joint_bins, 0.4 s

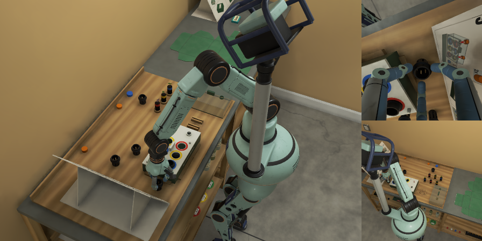R joints -54 35 107 -6 35 17, 277 398 926, 0 1 -100, 74 67 0, 43, tips 0 -30 146, 26 15 146, -25 15 146. Torso joints 314. Base. Camera -213 1238 2313, 29 -63 -72, -90 -44 2

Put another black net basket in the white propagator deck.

128 129 128 128 127 128 64 128 133 128 124 125 128 133 125 128 128 128 128 128
